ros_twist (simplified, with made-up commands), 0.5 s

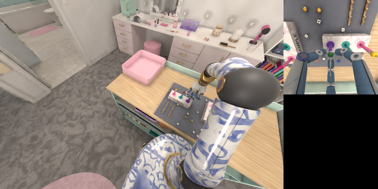R 523 92 131, 1 1 -100, 52 85 1, 27, tips 0 -22 147, 18 11 147, -18 11 146. Base. Camera -1 190 716, 47 31 -83, 55 -83 0

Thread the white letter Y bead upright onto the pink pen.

twist: {linear: {x: -0.001, y: -0.001, z: 0.042}, angular: {x: 0.00, y: 0.00, z: 0.00}}
gripper: {position: 0.029}
thumb: {thumb_x: 0.000, thumb_y: 0.000, thumb_z: 0.000}
index: {index_x: 0.000, index_y: 0.000, index_z: 0.000}
middle: {middle_x: 0.000, middle_y: 0.000, middle_z: 0.000}
cmd_vel: {linear: {x: 0.000, y: 0.000}, angular: {z: 0.000}}
